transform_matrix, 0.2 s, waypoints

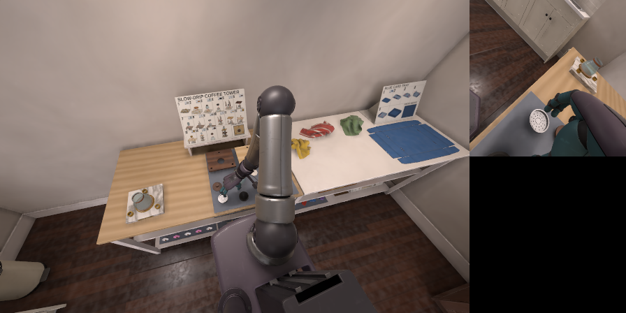R 365 28 106, 1 0 -100, -9 100 0, 70, tips 15 4 124, 24 89 125, 6 89 125, -10 40 66, -21 39 60. Base. Camera 13 129 920, 57 -19 -80, -32 -95 0
matrix: -0.996 -0.091 0.012 0.365 -0.091 0.996 0.000 0.028 -0.012 -0.001 -1.000 0.106; gripper: 0.070; thumb: 0.015 0.004 0.124; index: 0.024 0.089 0.125; middle: 0.006 0.089 0.125; ring: -0.010 0.040 0.066; little: -0.021 0.039 0.060
base: 0.000 0.000 0.000

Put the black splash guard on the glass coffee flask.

matrix: -0.999 -0.039 0.003 0.346 -0.039 0.999 0.002 -0.029 -0.003 0.002 -1.000 0.076; ring: -0.010 0.041 0.065; little: -0.021 0.039 0.059
